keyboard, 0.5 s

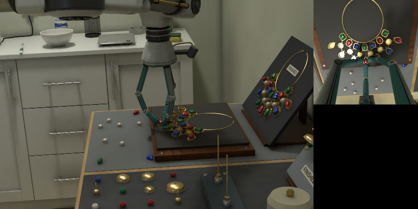R -6 451 1216, 0 100 0, -52 0 -86, 13, tips 0 -12 200, 11 7 199, -11 7 199. Base. Camera 489, -1 32 95, 100 4 0

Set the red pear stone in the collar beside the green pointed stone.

> a1 r9 s1 z2 thumb 0 -2 1 index 3 2 1 middle -2 2 0
